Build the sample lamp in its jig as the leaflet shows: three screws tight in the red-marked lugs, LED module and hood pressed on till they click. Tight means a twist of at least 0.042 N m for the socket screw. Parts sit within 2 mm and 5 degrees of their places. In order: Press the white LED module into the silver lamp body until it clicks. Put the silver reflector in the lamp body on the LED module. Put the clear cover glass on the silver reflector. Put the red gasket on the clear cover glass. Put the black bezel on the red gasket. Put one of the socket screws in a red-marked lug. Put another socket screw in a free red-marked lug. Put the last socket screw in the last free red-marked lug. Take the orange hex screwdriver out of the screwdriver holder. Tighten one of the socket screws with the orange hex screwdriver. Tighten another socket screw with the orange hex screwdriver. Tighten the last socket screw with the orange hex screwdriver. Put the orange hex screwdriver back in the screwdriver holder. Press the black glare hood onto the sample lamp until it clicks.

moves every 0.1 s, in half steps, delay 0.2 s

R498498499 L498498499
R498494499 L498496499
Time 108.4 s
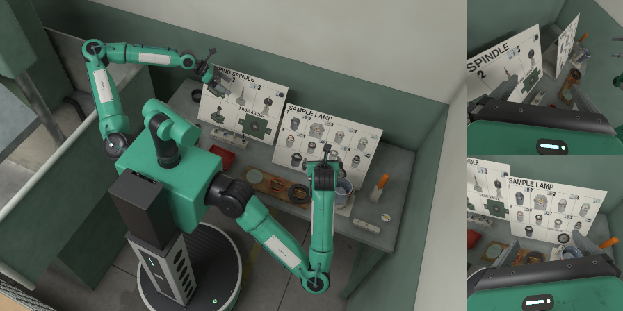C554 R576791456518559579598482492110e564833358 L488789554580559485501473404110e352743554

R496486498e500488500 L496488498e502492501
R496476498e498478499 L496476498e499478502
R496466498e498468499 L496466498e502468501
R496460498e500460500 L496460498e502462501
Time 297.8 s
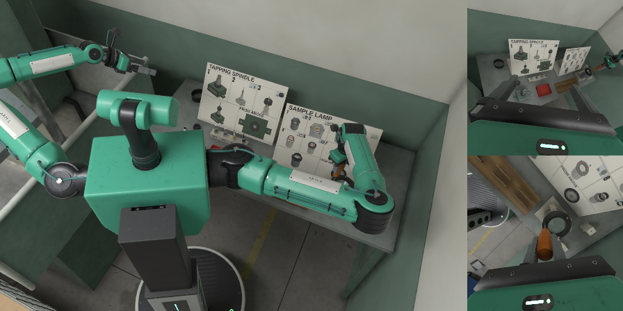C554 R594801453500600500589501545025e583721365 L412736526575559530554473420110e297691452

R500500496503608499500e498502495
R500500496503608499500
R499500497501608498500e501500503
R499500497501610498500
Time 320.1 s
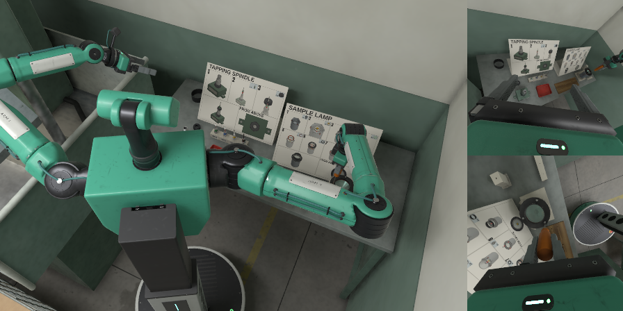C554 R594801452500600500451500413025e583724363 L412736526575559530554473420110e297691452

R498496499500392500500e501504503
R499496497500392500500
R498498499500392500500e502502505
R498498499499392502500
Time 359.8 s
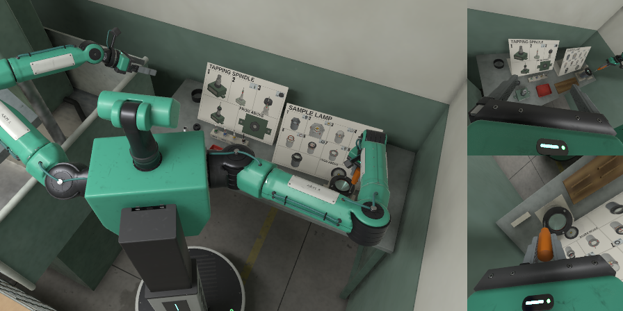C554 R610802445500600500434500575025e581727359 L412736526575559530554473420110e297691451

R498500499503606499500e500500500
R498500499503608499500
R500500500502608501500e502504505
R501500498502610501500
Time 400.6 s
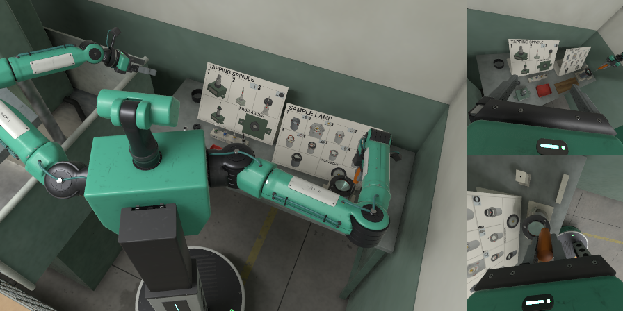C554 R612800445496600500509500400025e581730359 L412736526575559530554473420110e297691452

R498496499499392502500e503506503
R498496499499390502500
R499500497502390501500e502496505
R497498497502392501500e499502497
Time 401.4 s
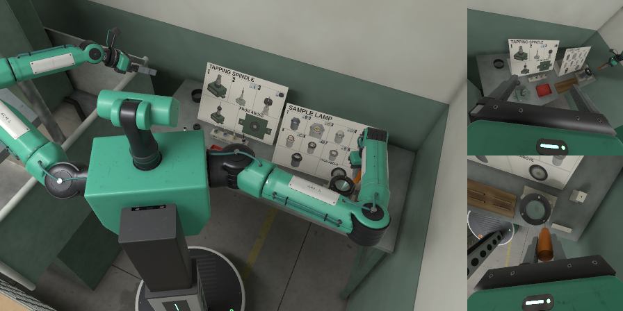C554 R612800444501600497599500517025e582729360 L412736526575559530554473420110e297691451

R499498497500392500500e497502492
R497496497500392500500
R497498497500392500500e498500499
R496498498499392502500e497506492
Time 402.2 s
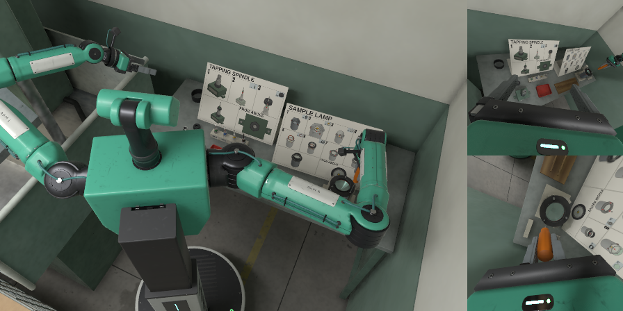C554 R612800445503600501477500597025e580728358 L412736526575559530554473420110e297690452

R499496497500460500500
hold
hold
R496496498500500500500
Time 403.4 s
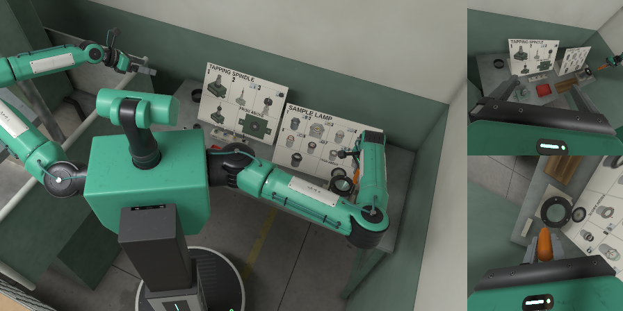C554 R612802445503600501489500599025e581729358 L412736526575559530554473420110e297690452

R499498497501608498500
R499498497503608499500e503504503
R499498497503608499500
R499498497501608498500e503506508
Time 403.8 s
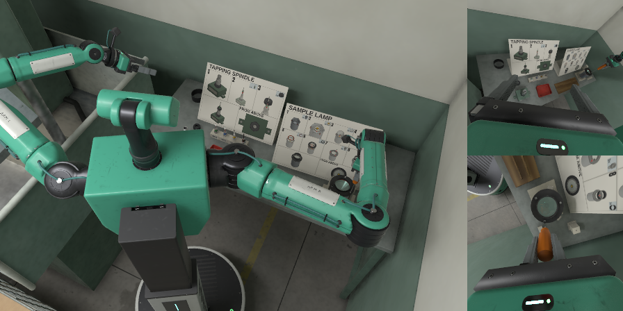C554 R612802445502600498565500576025e581730359 L412736526575559530554473420110e297690452

R499498497501610498500
R499498497501610498500e501506503 Le499506502
R499498497501608498500
R499498497501608498500e502506501
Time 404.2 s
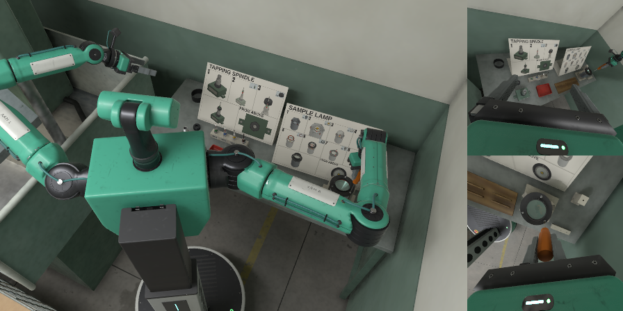C554 R612802445500600497600500503025e582731360 L412736526575559530554473420110e297692451

R499498497501610498500
R499498497501608498500e499506497
R497498497501608498500
R497498497501608498500e498506495
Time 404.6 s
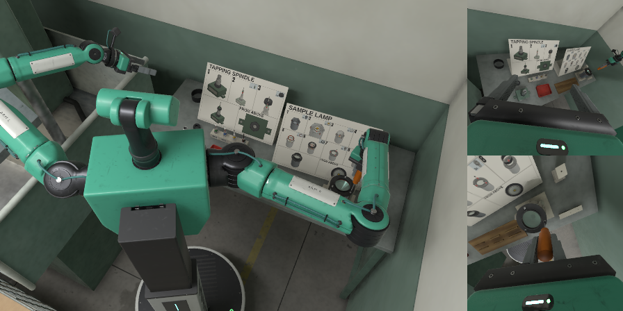C554 R612802445497600498570501429025e582731360 L412736526575559530554473420110e297691452

R499498497501608498500
R499498497501608498500e499502497
R498500499500608500500
R498500499500610500500e499502497
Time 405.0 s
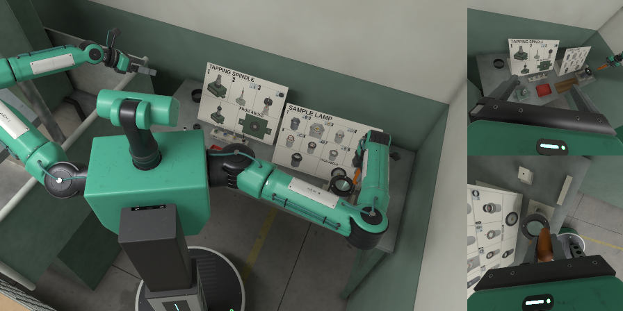C554 R612802444496600501496501400025e581732358 L412736526575559530554473420110e297691452

R496500498501608498500
R497500497501608498500e498504495
R499500497500610500500
R499498497500608500500e500502500
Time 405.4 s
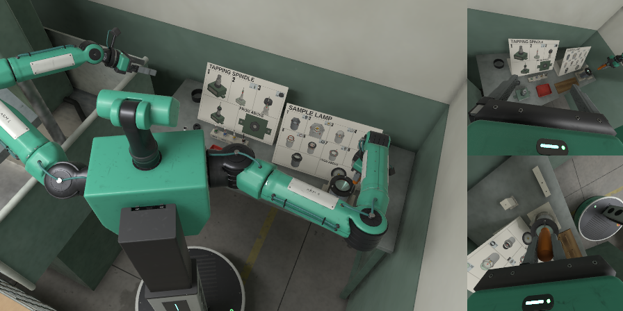C554 R612802445498600503424501435025e580732357 L412736526575559530554473420110e297691452

R498498499500584500500
R497498497500540500500
R497498497500510500500
hold
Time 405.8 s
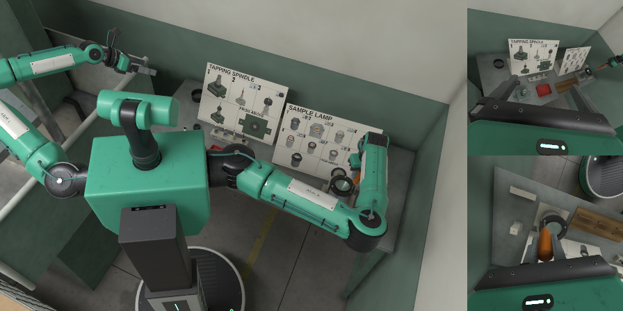C554 R612802445500600504400500498025e580732356 L412736526575559530554473420110e297691452

hold
R499494497500490500500
R498490499500476500500
R498488499500442500500e504504506
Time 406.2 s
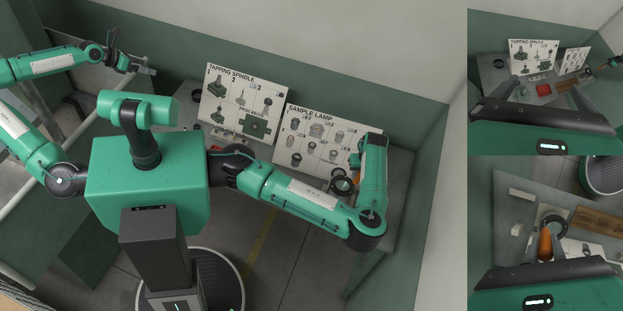C554 R612802445500600504400500498025e580732356 L412736526575559530554473420110e297691452

R499492497500410500500e504508506
R500498496500396500500e503502508
R499498497500392500500e505498509
R498496499500392500500e505500509
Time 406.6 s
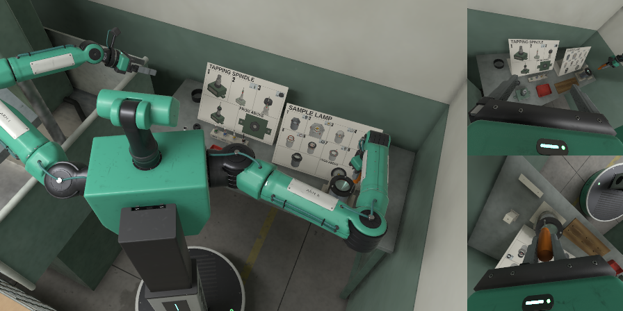C554 R612800445498600504413500450025e580732356 L412736526575559530554473420110e297691452

R499496497500392500500
R497498497500390500500e505498509
R497498497500392500500e505504509
R499498497500392500500
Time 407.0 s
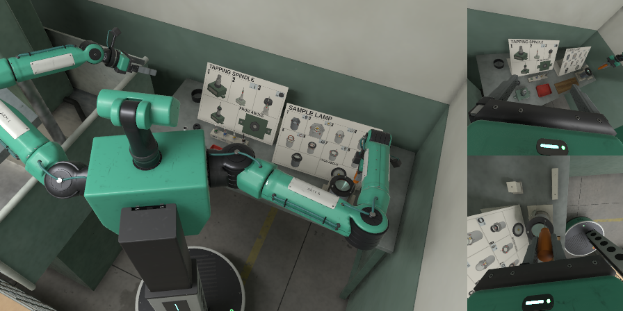C554 R612800445496600501478500402025e581732358 L412736526575559530554473420110e297691452

R499496497499392502500e505498509
R499496497499392502500
R499498497500392500500e503502503
R499498497500392500500
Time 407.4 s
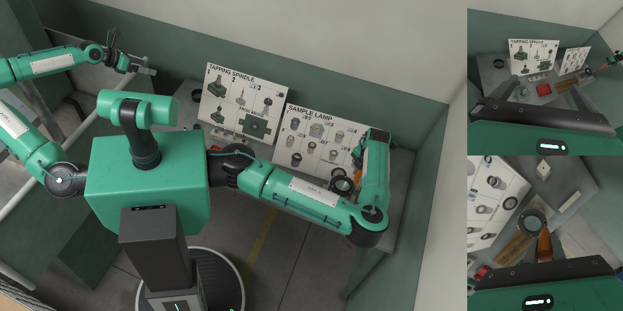C554 R612800445496600498557501418025e581731359 L412737526575559530554473420110e297691452

R499496497500392500500e501496503
R498496499502392501500e499500497
R496496498501392503500e499502497
R496498498499392502500
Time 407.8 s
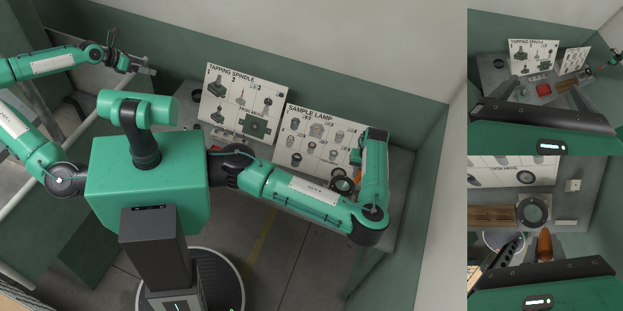C554 R612801445500600497599500485025e582731360 L412737526575559530554473420110e297691452

R499500497500392500500e499496497
R498498499500390500500e499500497
R498496499500392500500e498502495
R497496497499392502500
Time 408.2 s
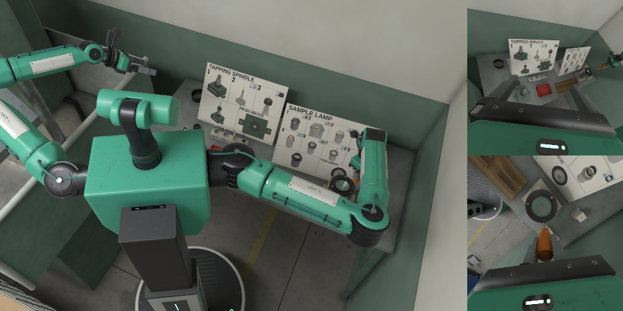C554 R612801445502600498578500563025e581730359 L412736526575559530554473420110e297691452

R497498497499392502500e496498494
R499498497500392500500 Le503504499
R498496499500392500500e497504492
R497496497500390500500
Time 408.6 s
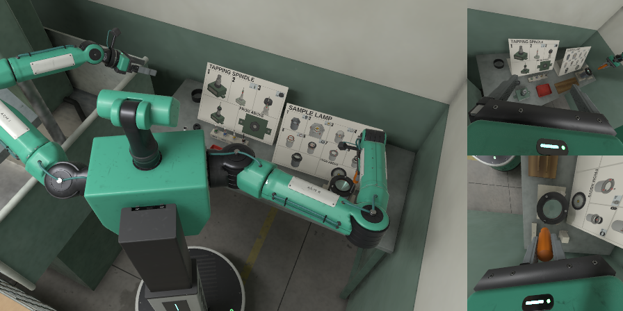C554 R612801445503600500507500600025e581730358 L412737526575559530554473420110e297691452

R497500497499398502500e498502495
R496498498499438502500
R498496499500478500500
hold
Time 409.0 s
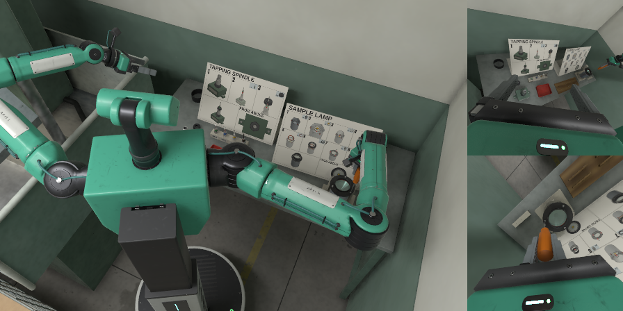C554 R612801445502600503437499577025e580730357 L412736526575559530554473420110e297690452

hold
R497504497500508500500
R497508497500522500500
R499504497501558498500e502504505
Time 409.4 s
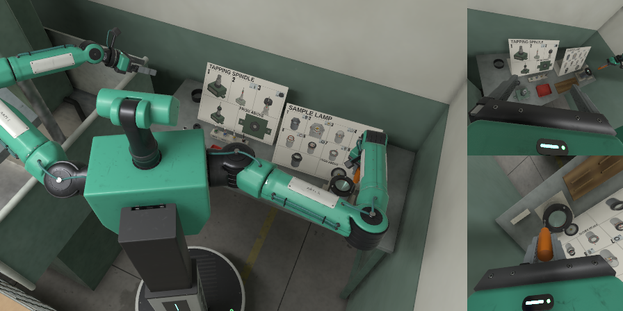C554 R612801445502600503434500575025e580730357 L412736526575559530554473420110e297690452

R499500497500590500500
R499498497500606500500e504504506
R499498497501610498500
R499498497501608498500e504504506
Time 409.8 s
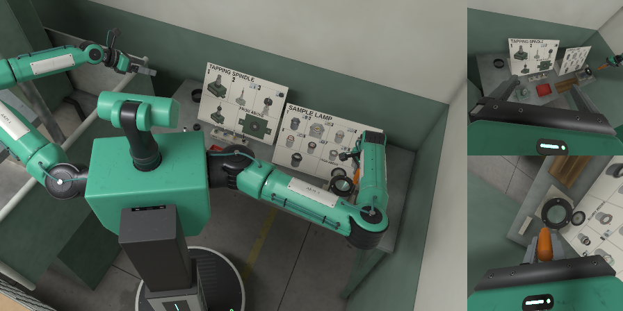C554 R612802445503600501479500598025e580730358 L412736526575559530554473420110e297692451

R499498497503608499500
R499498497501608498500e503504503
R498498499501608498500
R498498499501610498500e504508506
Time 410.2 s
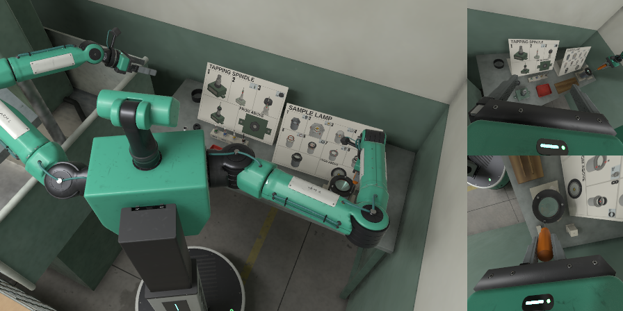C554 R612802445502600498557500582025e581730359 L412736526575559530554473420110e297691452

R499498497501608498500
R499498497503608499500e501504503
R499498497501610498500e501508498
R499498497501608498500
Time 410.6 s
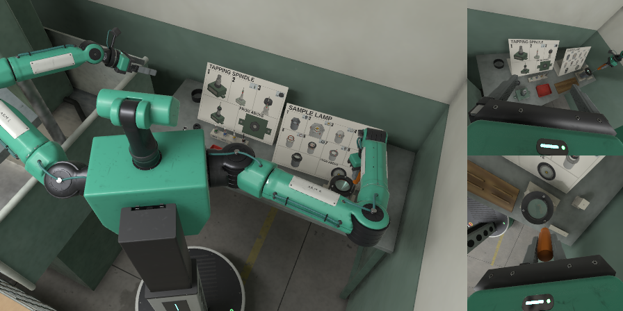C554 R612802445500600496599501514025e582731360 L412736526575559530554473420110e297690452

R499498497501608498500e500502500
R497498497501608498500
R496498498501608498500e499506497
R498498499501608498500
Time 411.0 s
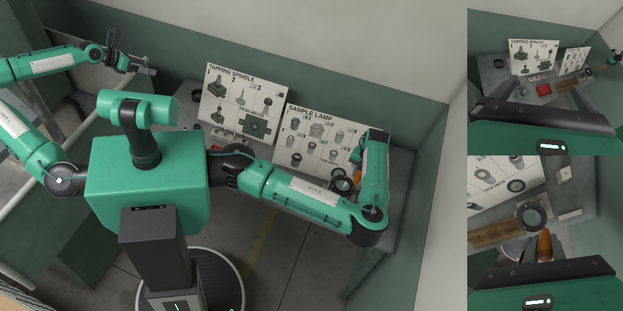C554 R612802445496600497577501437025e582732360 L412736526575559530554473420110e297691452

R498498499501608498500e501504498
R498498499501610498500e496506494
R498500499501610498500
R499500497501608498500e496504494
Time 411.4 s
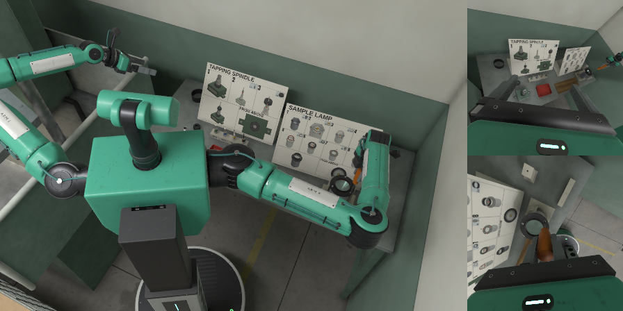C554 R612802445496600500506500400025e581732359 L412736526575559530554473420110e297691452

R499500497501608498500
R499500497501608498500e494506493
R498500499501608498500
R498500499500608500500e499500497
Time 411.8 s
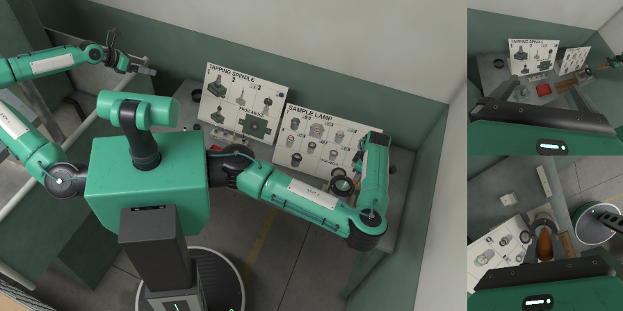C554 R612802445497600503431500428025e580733357 L412736526575559530554473420110e297691452

R498500499500600500500e499502497
R498500499500562500500
R499500497500522500500
hold
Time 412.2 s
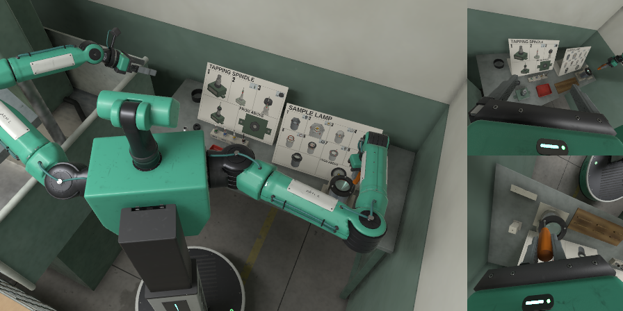C554 R612802445499600504400500495025e580733357 L412736526575559530554473420110e297691452

hold
R499494497500490500500
R499490497500474500500
R499490497500442500500e501502503 Le499500502
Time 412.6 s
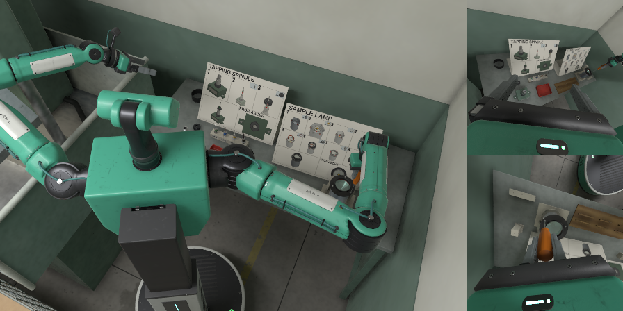C554 R612802445499600504400499499025e580733356 L412736526575559530554473420110e297691452

R497492497500410500500e501508503
R496496498500394500500e504502506
R497498497500392500500
R499498497500392500500e503498508
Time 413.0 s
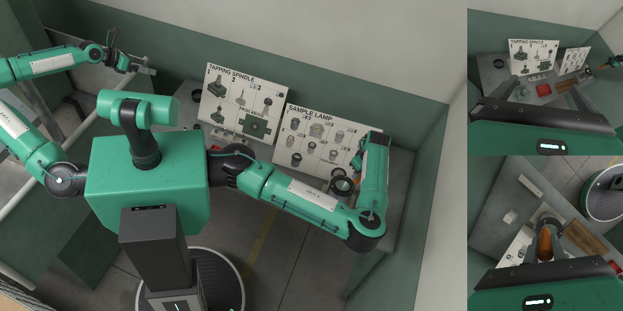C554 R612800445497600503414499449025e580734357 L412736526575559530554473420110e297691452

R499496497500392500500
R499498497500392500500e503504508
R499498497500392500500
R499496497501392503500e505498509
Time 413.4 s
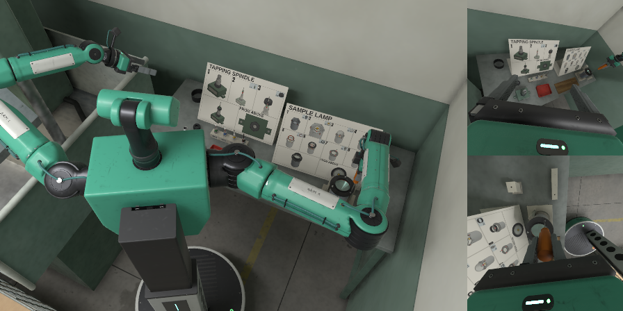C554 R612801445496600501479500402025e581732358 L412736526575559530554473420110e297691452

R499496497499392502500e505498509
R499498497500392500500e504500506
R498498499500392500500
R498496499502392501500e503498503
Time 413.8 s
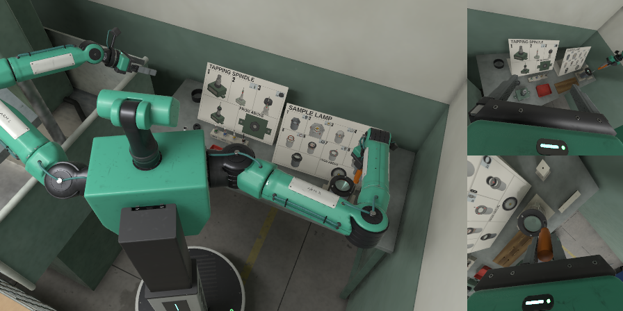C554 R612801445497600498557500418025e581732359 L412736526575559530554473420110e297691452

R499496497501392503500
R497498497499392502500e501498503
R497498497500392500500
R498496499500392500500e500500500
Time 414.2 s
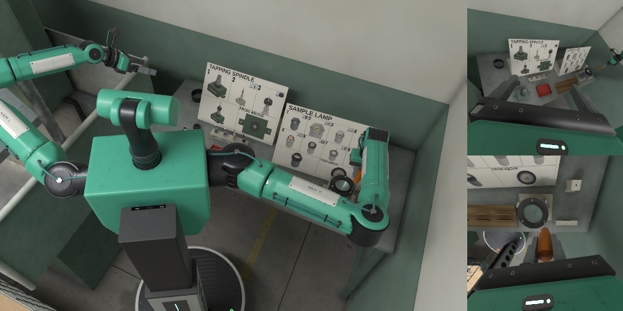C554 R612801445499600497599501486025e582731360 L412736526575559530554473420110e297691452

R498496499500390500500
R497498497499390502500e498500495
R497498497499392502500
R498498499501392503500e497500492
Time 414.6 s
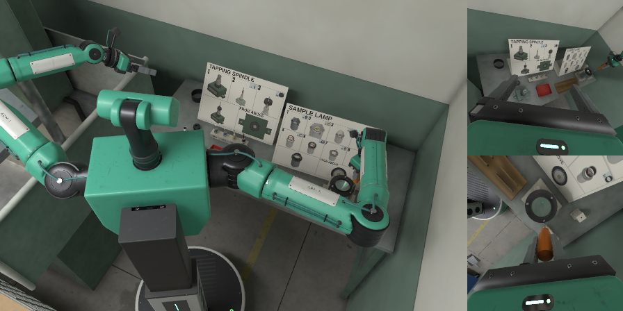C554 R612801445502600497578500563025e582730359 L412736526575559530554473420110e297691452

R499498497500392500500e497502497
R497498497500392500500e498500495 Le502500501
R496496498499392502500e497500492
R496496498499392502500e498498495
